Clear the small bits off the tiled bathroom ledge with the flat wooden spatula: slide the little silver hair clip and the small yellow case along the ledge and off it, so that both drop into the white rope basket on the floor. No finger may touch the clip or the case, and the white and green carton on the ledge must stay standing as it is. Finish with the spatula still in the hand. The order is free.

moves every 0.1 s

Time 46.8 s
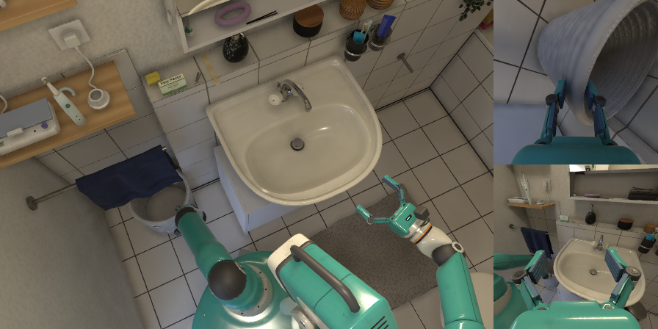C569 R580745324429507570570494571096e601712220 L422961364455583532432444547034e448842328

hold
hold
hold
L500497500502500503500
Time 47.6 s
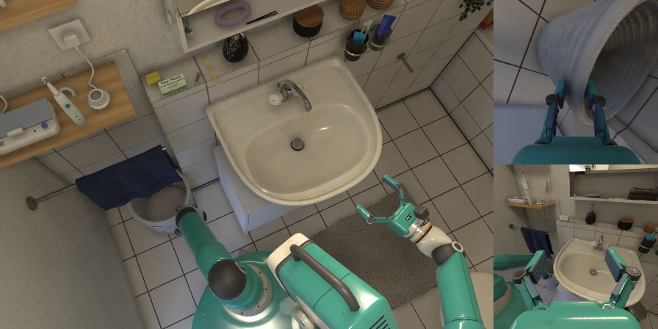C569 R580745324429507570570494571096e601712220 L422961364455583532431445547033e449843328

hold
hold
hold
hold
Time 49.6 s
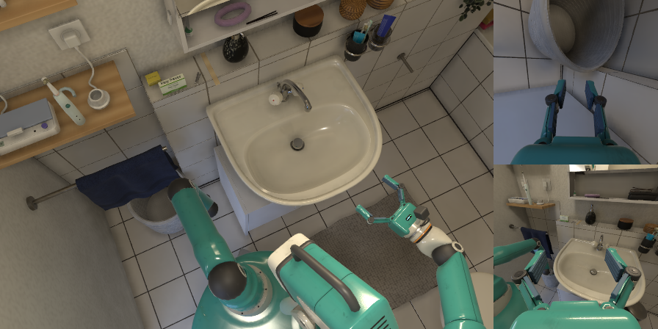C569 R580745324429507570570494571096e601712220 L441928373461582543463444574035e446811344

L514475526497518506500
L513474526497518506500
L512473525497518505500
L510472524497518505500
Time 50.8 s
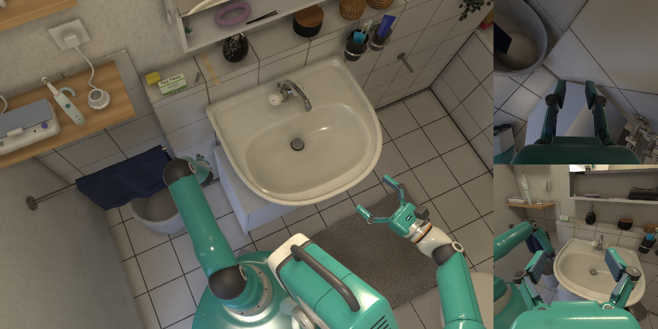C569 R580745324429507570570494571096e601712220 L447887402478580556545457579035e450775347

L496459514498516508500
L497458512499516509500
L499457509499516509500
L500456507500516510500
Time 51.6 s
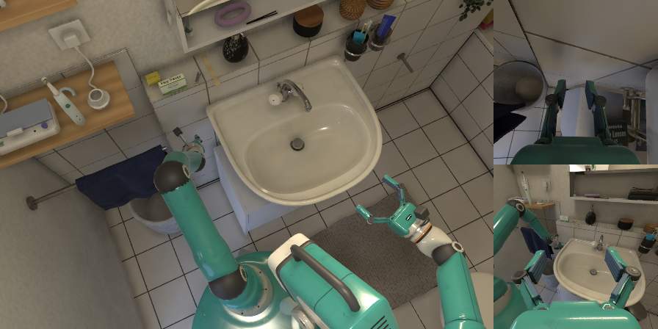C569 R580745324429507570570494571096e601712220 L447850407484574566586477546035e451746335

L505455498504515511500
L505456497504515511500
L504457496505515511500
L504459496505515510500
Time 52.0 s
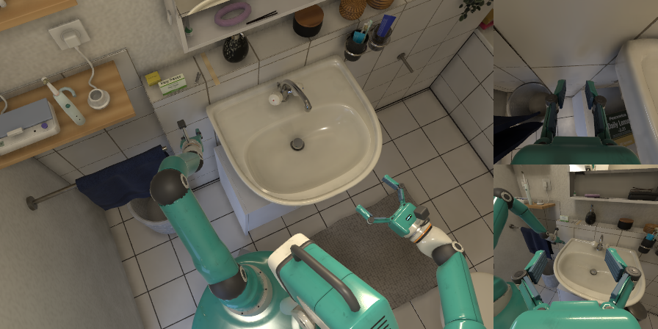C569 R580745324429507570570494571096e601712220 L450831406489567574597490524035e452734324

L504461497505515510500
L504463499506515510500
L506465501506515509500
L508467504506515509500
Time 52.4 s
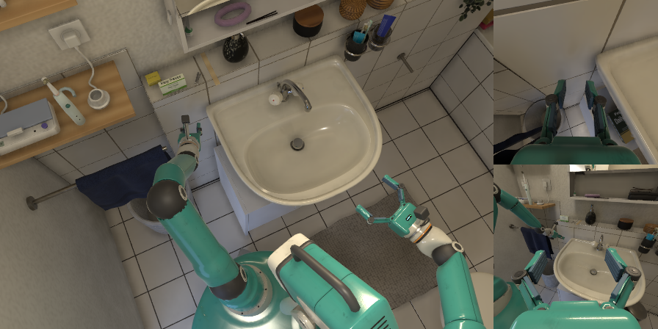C569 R580745324429507570570494571096e601712220 L452816406497559581600503501035e452726314

L510469506506515509500
L511470508505515510500
L511471510505515510500
L512472510506515510500
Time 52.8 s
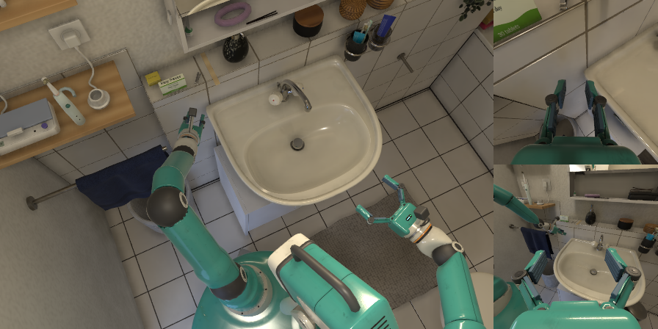C569 R580745324429507570570494571096e601712220 L457803410507553585596519480035e454722309

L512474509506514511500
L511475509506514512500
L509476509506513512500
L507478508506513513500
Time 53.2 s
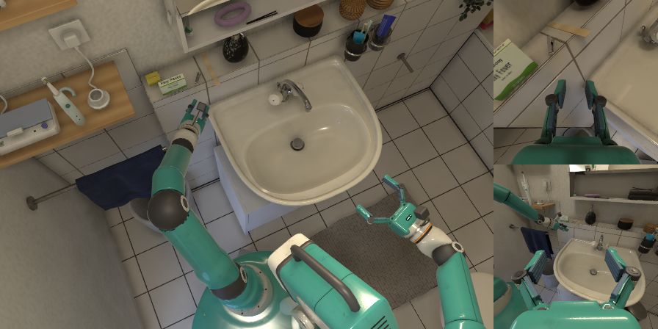C569 R580745324429507570570494571096e601712220 L461794413515548587587536466035e455721307

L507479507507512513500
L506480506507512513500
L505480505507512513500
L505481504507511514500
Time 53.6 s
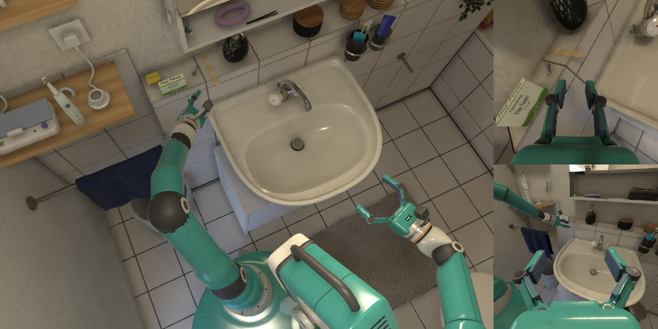C569 R580745324429507570570494571096e601712220 L464785416522542588568558455035e455720305

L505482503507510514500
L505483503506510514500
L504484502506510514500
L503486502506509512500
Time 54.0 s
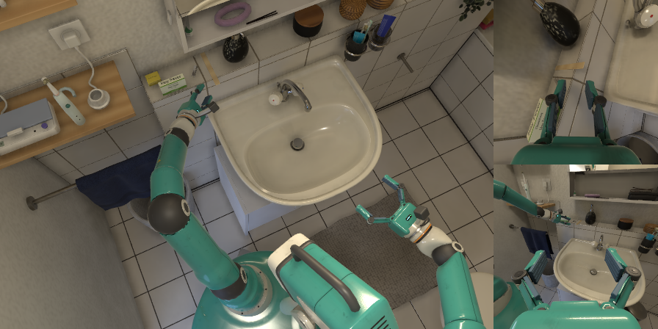C569 R580745324429507570570494571096e601712220 L466778417527539588546575453035e455719304

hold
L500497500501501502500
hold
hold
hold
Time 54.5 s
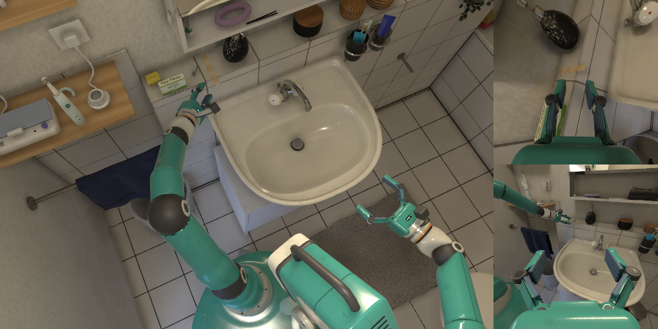C569 R580745324429507570570494571096e601712220 L466777417528538588542578453035e456719304

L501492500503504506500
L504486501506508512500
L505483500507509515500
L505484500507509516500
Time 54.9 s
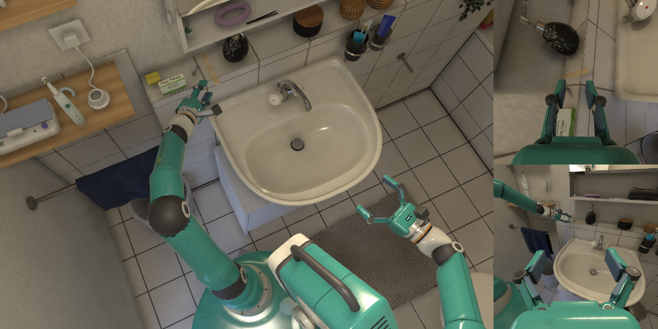C569 R580745324429507570570494571096e601712220 L467773418530536588526586456035e456718303

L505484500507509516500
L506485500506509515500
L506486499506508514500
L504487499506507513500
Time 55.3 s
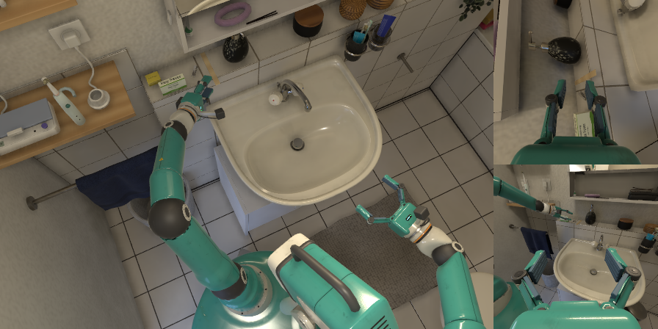C569 R580745324429507570570494571096e601712220 L470767418533535587503592462035e456718301

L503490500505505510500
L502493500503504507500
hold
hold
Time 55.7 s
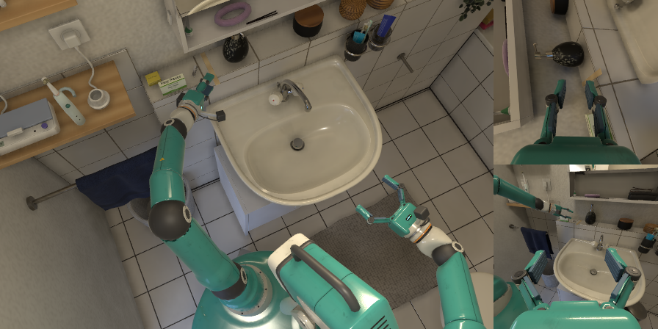C569 R580745324429507570570494571096e601712220 L471764418535534587487594468035e457717300

hold
L500505501503500499500
L501513502507500497500
L500523503511501495500
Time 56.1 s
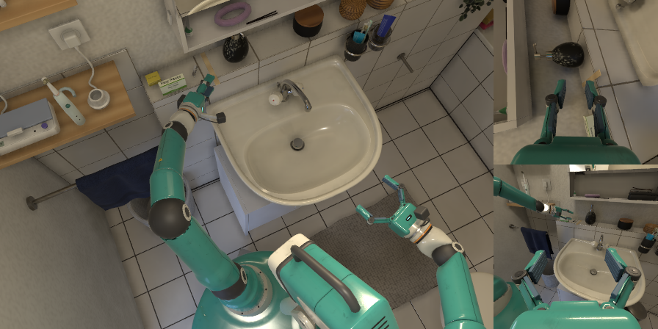C569 R580745324429507570570494571096e601712220 L471767418536530588489596472035e456718302

L498530505514500494500
L497534507516499494500
L498532508516499495500
L501525512512499496500
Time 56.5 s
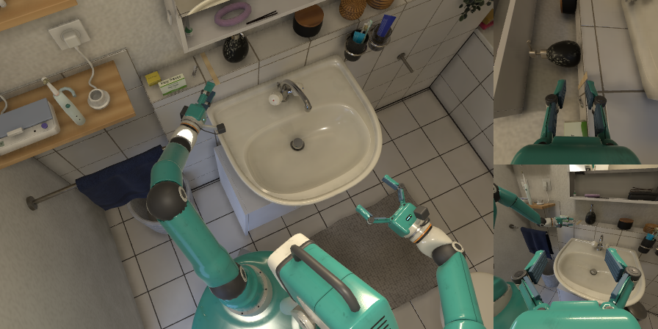C569 R580745324429507570570494571096e601712220 L471781421538506592498600494035e452727315

L504517517507500498492
L507508519
L508502518
L506499513
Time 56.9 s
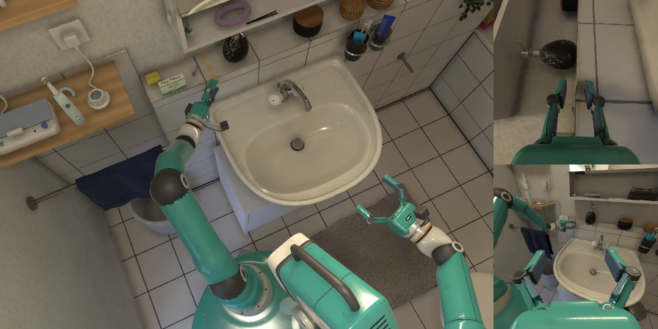C569 R580745324429507570570494571096e601712220 L473786429538500593500600500028e452734325

L504499508
hold
hold
L500498500500500500474
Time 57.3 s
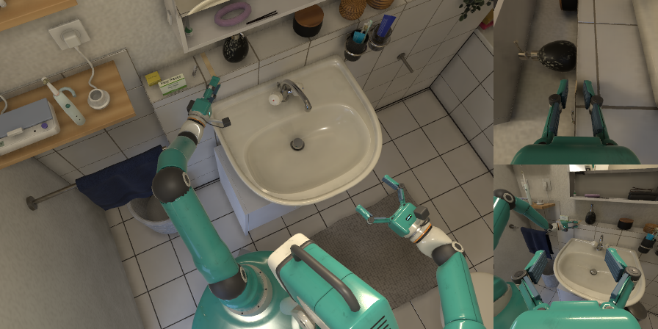C569 R580745324429507570570494571096e601712220 L474786431538500593500600500027e453735326

hold
hold
hold
L499499499
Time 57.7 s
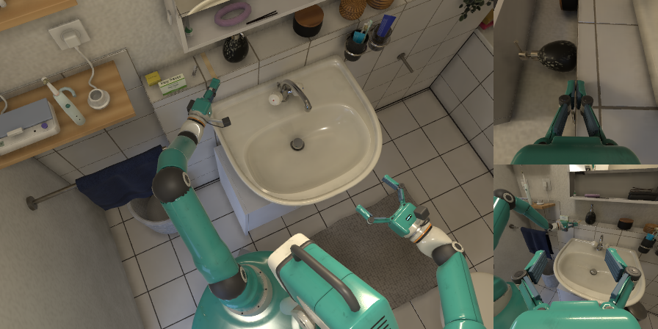C569 R580745324429507570570494571096e601712220 L474786431538500593500600500002e453735326

hold
hold
hold
hold
L501492497
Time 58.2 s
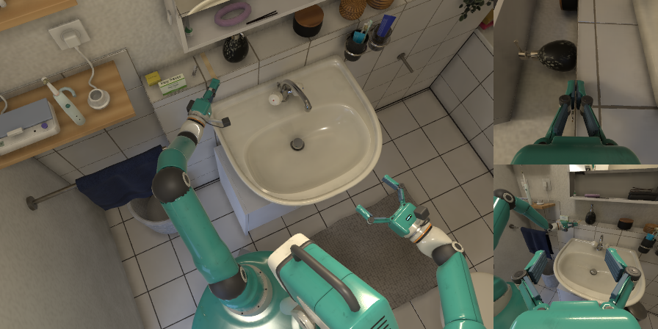C569 R580745324429507570570494571096e601712220 L474786431538500593500600500001e453735326

L503483494
L504472491
L505467489
L504470491
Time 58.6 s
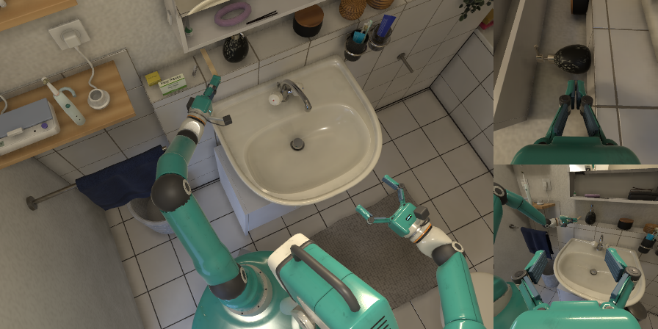C569 R580745324429507570570494571096e601712220 L476774427537500593500600500001e454728319

L503479494
L501489497
hold
hold
hold
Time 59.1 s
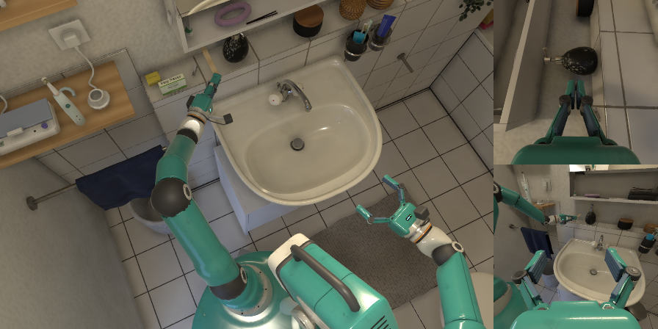C569 R580745324429507570570494571096e601712220 L476770426538500593500600500001e455726315

L498497500501498497500
L496496499501496494500
L493495499502493490500
L491493499502491486500
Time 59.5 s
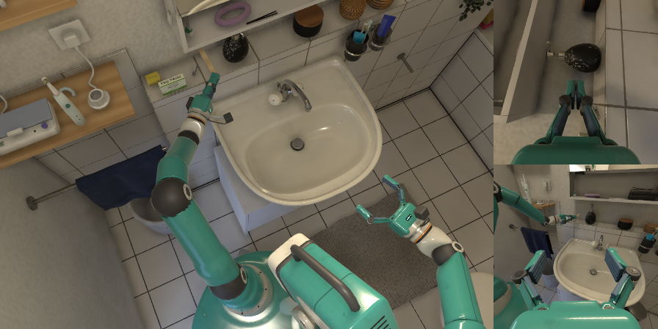C569 R580745324429507570570494571096e601712220 L475770426534497594506600501001e455725315

L489492498503490485500
L488492498503489485500
L489492498503489485500
L490492498503489485500
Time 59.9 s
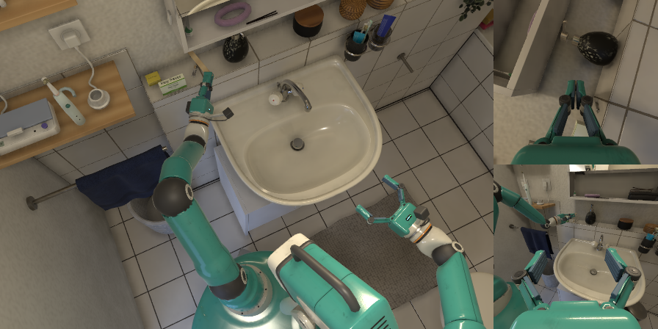C569 R580745324429507570570494571096e601712220 L470766425515487598530595508001e456725316

L490492498502489484500
L489491499502489484500
L489491499503489485500
L490492499503489485500
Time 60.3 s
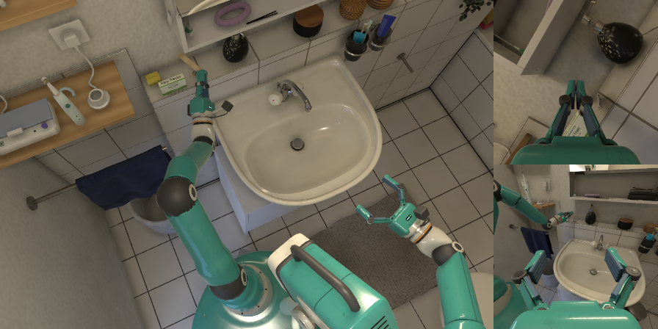C569 R580745324429507570570494571096e601712220 L465763425495482598549585518001e459724316

L490493500502489484500
L489492500502489484500
L489491500503489485500
L489491500503489485500
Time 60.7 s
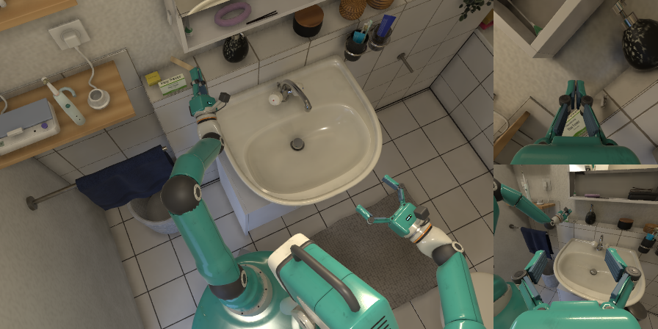C569 R580745324429507570570494571096e601712220 L460760425475482595564571530001e462724317

L489492501502490485500
L489492502502490484500
L488491502502489484500
L488492502502489485500
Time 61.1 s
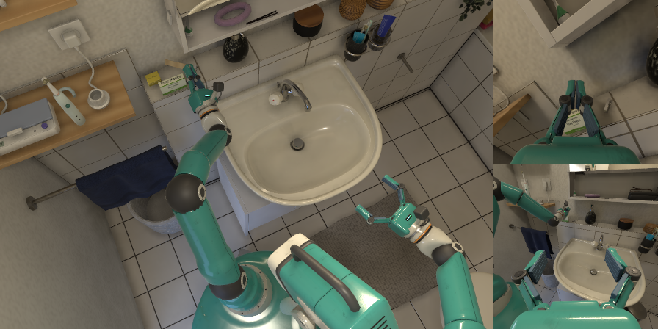C569 R580745324429507570570494571096e601712220 L455757426456488589573553543001e464723317

L488492502502490485500
L488492502502490484500
L488492502502490484500
L488492503502490484500
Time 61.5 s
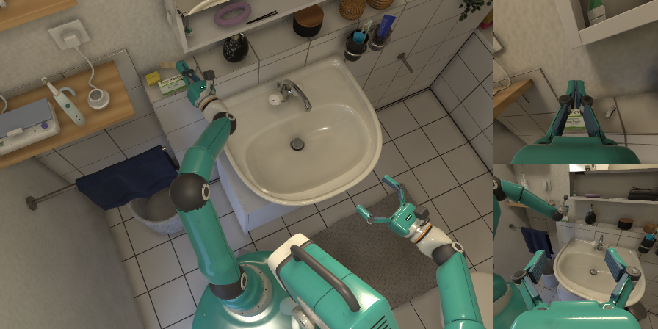C569 R580745324429507570570494571096e601712220 L450754427441497581576534556001e466723318

L487492503503490484500
L487491504503490484500
L486492505502491484500
L485494505502491484500
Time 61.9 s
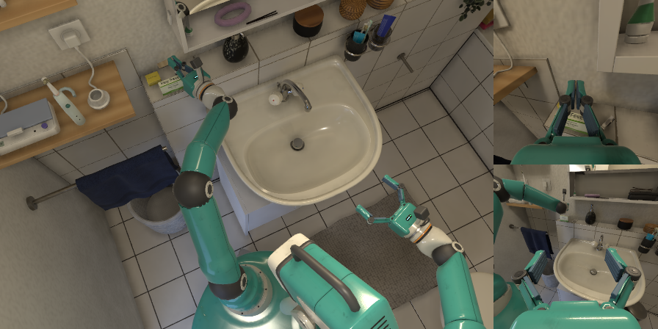C569 R580745324429507570570494571096e601712220 L445751429431511572572513568001e468724320

L486498504502492486500
L489504503502494489500
L493508502501497494500
L497509501
